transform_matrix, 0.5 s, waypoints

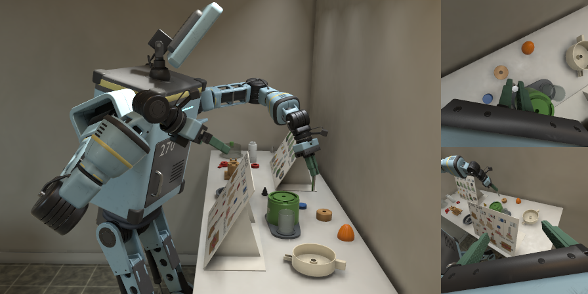R 346 -253 424, 43 71 -56, 86 -52 0, 110. L 525 307 196, 39 -15 -91, -33 -94 1, 11. Base. Camera 787 -1248 714, -37 89 -26, 92 39 1
right matrix: 0.290 0.856 0.429 0.346 0.482 -0.518 0.707 -0.253 0.827 0.002 -0.562 0.424; gripper: 0.110
left matrix: 0.860 -0.329 0.390 0.525 -0.295 -0.944 -0.145 0.307 0.416 0.010 -0.909 0.196; gripper: 0.011
base: 0.000 0.000 0.000

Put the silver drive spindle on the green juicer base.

right matrix: 0.290 0.855 0.429 0.346 0.482 -0.518 0.707 -0.253 0.827 0.002 -0.562 0.424
left matrix: 0.744 -0.581 0.329 0.436 -0.524 -0.814 -0.251 0.243 0.413 0.014 -0.910 0.210; gripper: 0.000
